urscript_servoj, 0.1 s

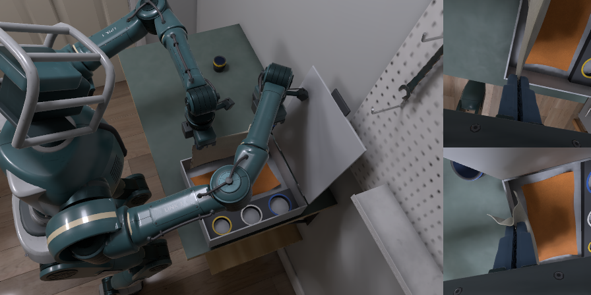R joints 102 6 -90 56 -80 97 -129, 557 -23 187, -1 0 -100, -1 -100 0, 2. L joints 110 11 -91 102 109 -90 90, 360 -26 186, 0 1 -100, 0 -100 -1, 2. Torso joints 315. Base. Camera 164 -510 1119, 24 42 -87, 93 -36 7
servoj([1.7786, 0.0997, -1.5793, 0.9697, -1.4020, 1.7007, -2.2539]) # right
rq_move(250) # right
servoj([1.9113, 0.1999, -1.5875, 1.7737, 1.9056, -1.5671, 1.5702]) # left
rq_move(249) # left
set_torso([0.315])
set_base([0.000, 0.000, 0.0000])

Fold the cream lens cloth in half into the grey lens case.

servoj([1.7268, 0.1181, -1.6003, 1.0111, -1.4298, 1.6452, -2.2384]) # right
rq_move(255) # right
servoj([1.8571, 0.1978, -1.6311, 1.8038, 1.8416, -1.5158, 1.5901]) # left
rq_move(255) # left
set_base([0.000, 0.000, -0.0001])
